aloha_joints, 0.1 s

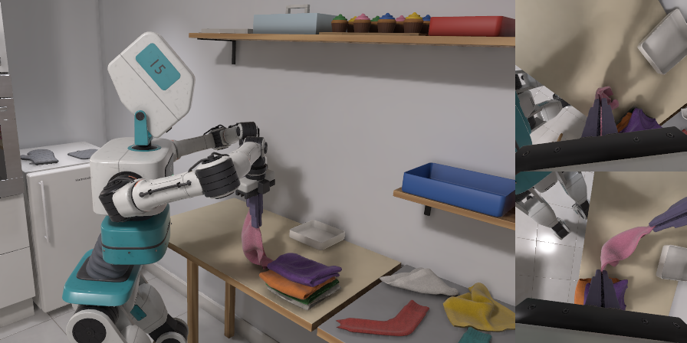R joints 115 31 -97 106 -70 81 -59, 424 -63 976, 7 14 -99, 73 67 15, 3. L joints 96 39 -74 111 100 -98 -12, 414 115 976, 7 -14 -99, 100 7 6, 4. Torso joints 288. Base. Camera 311 -1323 1514, 8 96 -28, 100 -8 4
[1.676, 0.680, -1.300, 1.940, 1.746, -1.703, -0.214, 0.03, 1.999, 0.537, -1.696, 1.845, -1.220, 1.411, -1.033, 0.02, 0.288, 0.000, 0.000, 0.000]

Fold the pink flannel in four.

[1.704, 0.682, -1.281, 1.923, 1.777, -1.712, -0.239, 0.00, 2.045, 0.552, -1.700, 1.838, -1.172, 1.420, -0.940, 0.00, 0.289, 0.000, 0.000, 0.000]
